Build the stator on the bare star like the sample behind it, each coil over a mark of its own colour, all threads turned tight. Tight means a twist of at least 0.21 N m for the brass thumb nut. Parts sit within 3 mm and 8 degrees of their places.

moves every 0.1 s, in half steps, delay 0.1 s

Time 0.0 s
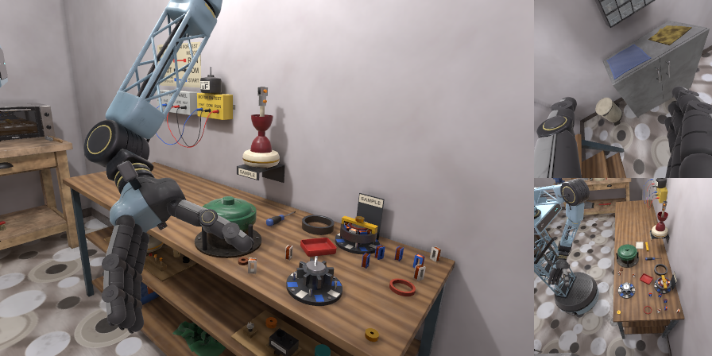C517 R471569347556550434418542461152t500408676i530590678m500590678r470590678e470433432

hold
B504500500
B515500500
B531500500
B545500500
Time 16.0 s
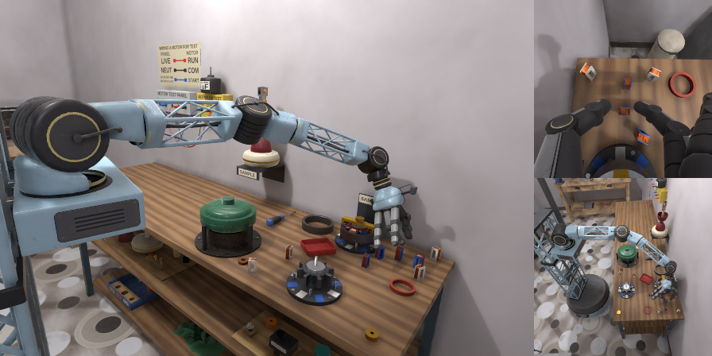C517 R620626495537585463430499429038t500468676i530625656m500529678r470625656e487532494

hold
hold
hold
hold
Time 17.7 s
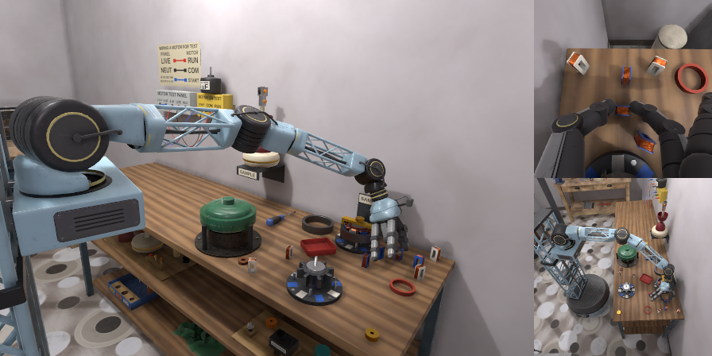C517 R619635494538585463430500429021t500476675i530623658m500520677r470623658e486539494

R481476487500492500500i500492506m500469485r500492506
R465470478499486497500t500521492i500492506m500468485r500492506
R452474469499482497500t500520492i500492506r500492506
R445478464496480499500i500492505m500469486r500492505
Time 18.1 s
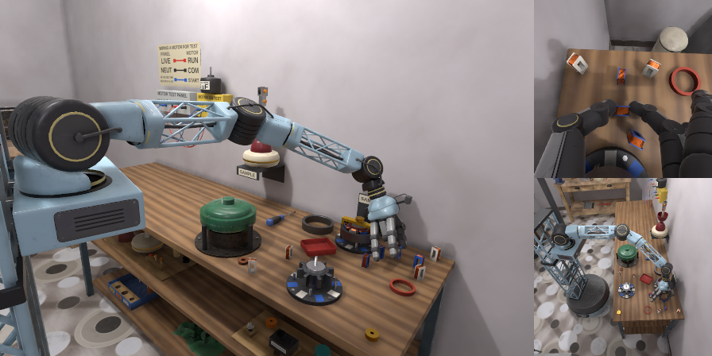C517 R616632492539585464432500426019t500477675i530615665m500520677r470615665e481532500

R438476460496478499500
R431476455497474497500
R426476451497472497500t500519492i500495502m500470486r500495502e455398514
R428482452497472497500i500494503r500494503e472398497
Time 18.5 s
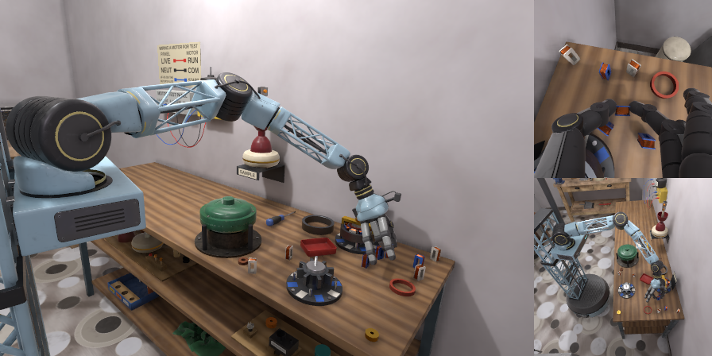C517 R603627484548583471447500415019t500477675i530605671m500520677r470605671e470513507

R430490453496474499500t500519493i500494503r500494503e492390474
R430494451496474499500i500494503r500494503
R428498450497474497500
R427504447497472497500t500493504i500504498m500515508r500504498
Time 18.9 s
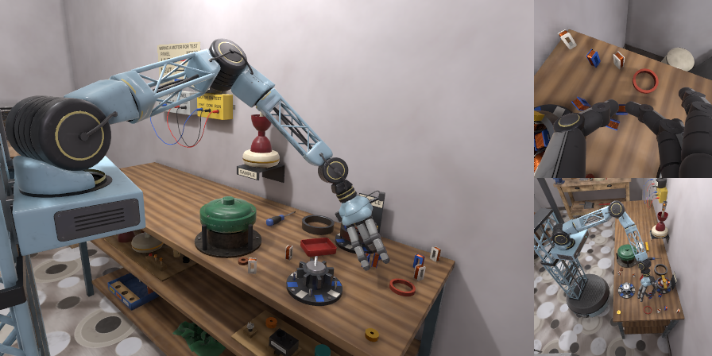C517 R591625476554581478462500407009t500481674i530599674m500513675r470599674e467490502

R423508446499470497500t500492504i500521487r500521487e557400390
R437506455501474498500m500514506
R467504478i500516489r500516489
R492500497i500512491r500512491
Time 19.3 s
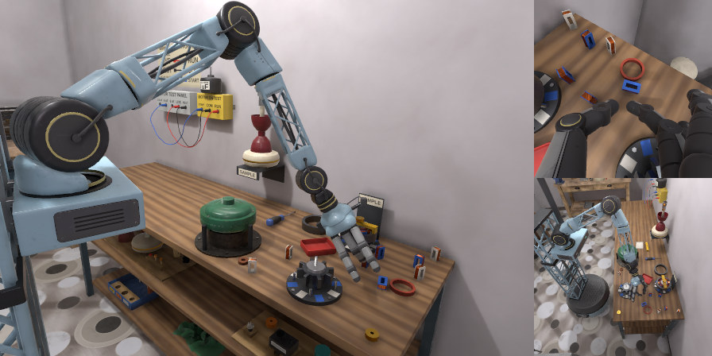C517 R575625464561579489484499401014t500480675i530613666m500517678r470613666e476471483

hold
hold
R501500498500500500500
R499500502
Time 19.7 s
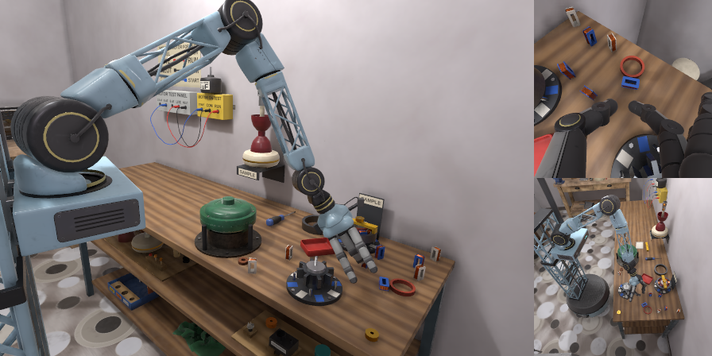C517 R574625464561579490485499401017t500479676i530624658m500519678r470624658e477469481

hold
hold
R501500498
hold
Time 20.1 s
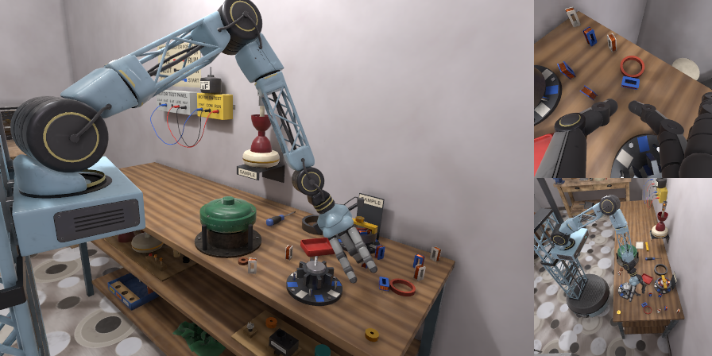C517 R574625464561579490485499401017t500479676i530624657m500519678r470624657e477469482

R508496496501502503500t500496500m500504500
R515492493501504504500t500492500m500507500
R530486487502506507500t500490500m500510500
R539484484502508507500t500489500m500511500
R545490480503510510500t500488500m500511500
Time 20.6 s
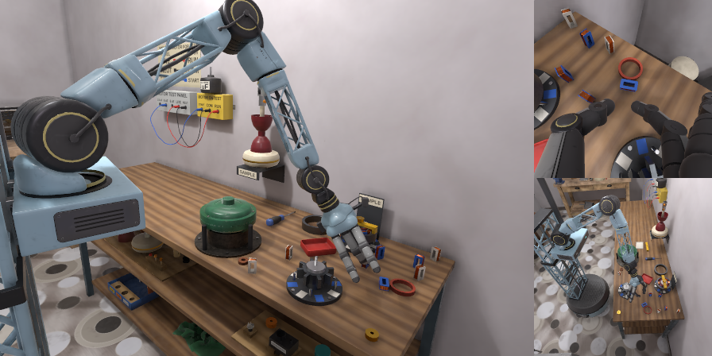C517 R576624463559580489483499401030t500472676i530624657m500526678r470624657e478469480

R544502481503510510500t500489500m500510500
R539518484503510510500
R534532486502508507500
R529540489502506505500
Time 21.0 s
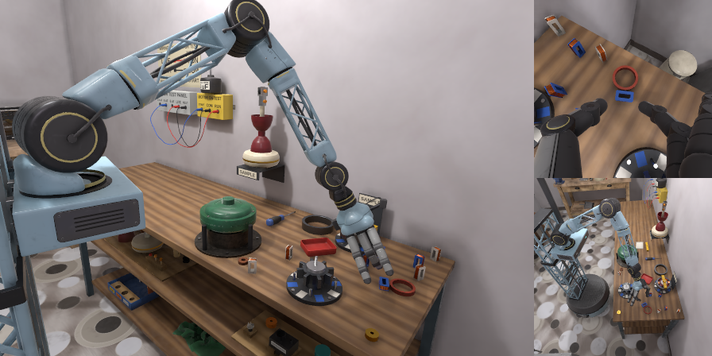C517 R585624459552584487476500403054t500460676i530624657m500538678r470624657e483472477

R525544489502506505500
R520538490
R513528494501504503500
R508514496
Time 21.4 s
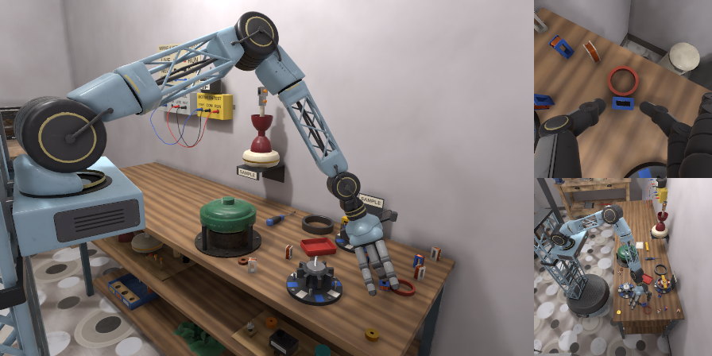C517 R590632457549586486472500404057t500459676i530624657m500539678r470624657e489480477

R503506499
hold
hold
hold
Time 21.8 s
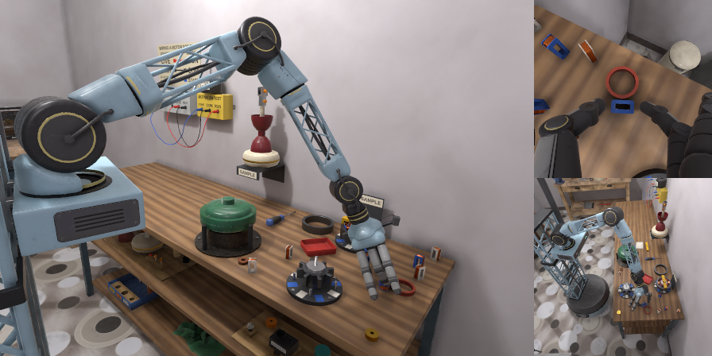C517 R591635456548587486471500404057t500459676i530624657m500539678r470624657e490482476

hold
hold
hold
R499498502
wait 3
R499510497
R499520497500502500500
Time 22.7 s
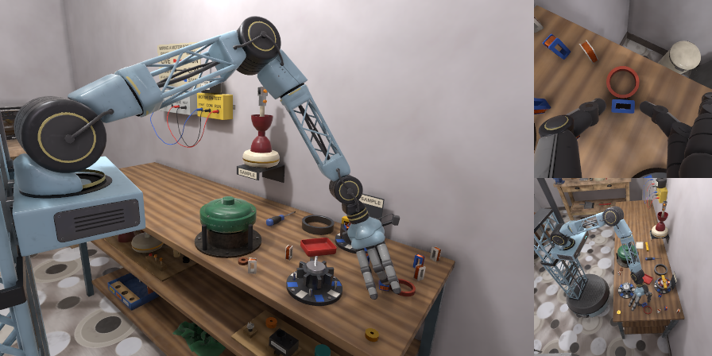C517 R591634456548587486471500404057t500459676i530624657m500539678r470624657e490482476

R499532497500504500500
R500534500t500502500m500498500
R500528500t500505500m500495500
R501516498t500505500m500495500
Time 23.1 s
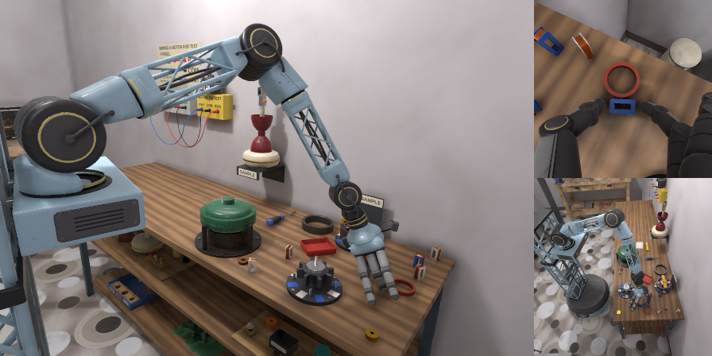C517 R591639456548587485469500405057t500459676i530624657m500539678r470624657e491487478

Rt500505500m500495500
Rt500505500m500494500
Rt500506500
hold
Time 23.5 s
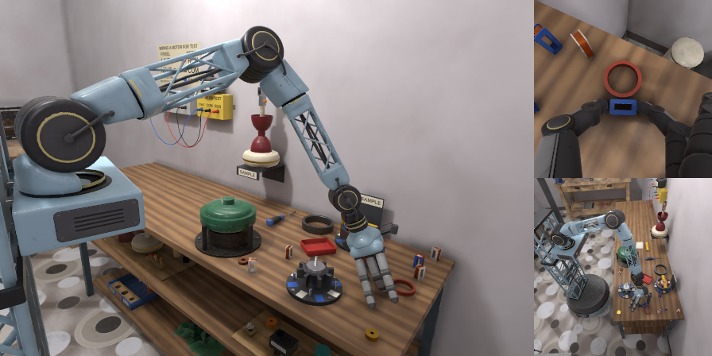C517 R592641456548586486469501405047t500462676i530624657m500533678r470624657e492487477

Rt500502499
R497504497t500509498i500498502m500486496r500498502
R496492494497496501500t500517495i500494505m500475491r500494505
R491480490497488501500t500520494i500492507m500472489r500492507
R484476480497478501500t500518495i500492506m500475491r500492506
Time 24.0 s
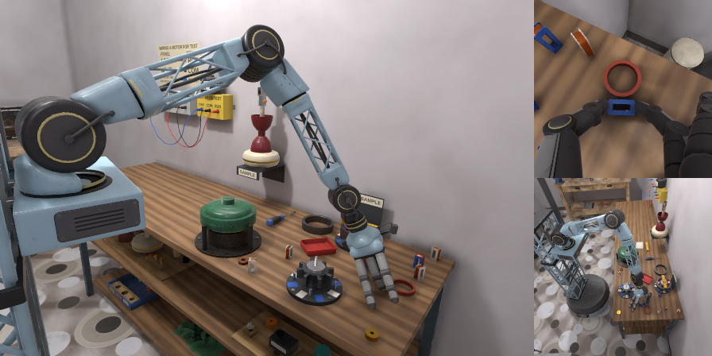C517 R591641456548587486470501405041t500464676i530622659m500528678r470622659e492487476

R476480473499468502500i500492506m500476492r500492506e534438400
R472486469501462503500t500516496i500492506m500478493r500492506e540442383
R470490471502456501500t500515496i500492505r500492505e538450378
R466494469502452501500i500493505m500479493r500493505e536460377
